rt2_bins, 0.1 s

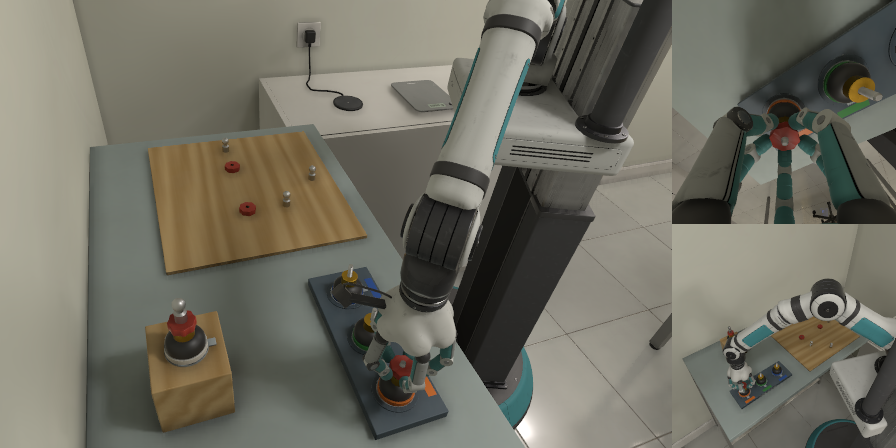R 286 582 81, 0 0 -100, -89 -45 1, 33, tips 0 -24 147, 22 -8 147, 15 20 147, -13 20 148, -21 -7 147. Base. Camera 410 991 668, -2 -77 -64, -100 -5 8

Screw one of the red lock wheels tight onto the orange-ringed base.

0 128 128 128 128 128 88 230 128 131 127 124 130 126 126 125 126 130 125 126 131 129 126 128 128 128
